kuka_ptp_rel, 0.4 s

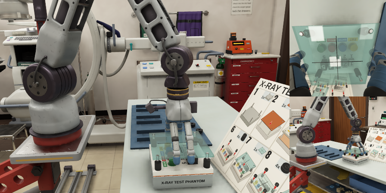R joints 22 22 128 1 29 -111, 668 -158 83, 2 0 -100, 3 100 0, 126, tips 18 -87 137, 18 85 138, -18 85 138, -18 -87 137. Torso joints 425. Base. Camera 540 -774 405, 5 96 -26, 100 -6 -3

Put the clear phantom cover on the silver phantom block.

PTP_REL {A1 0.00, A2 1.14, A3 0.19, A4 0.03, A5 -1.33, A6 -0.03}
GRIP(125.9)
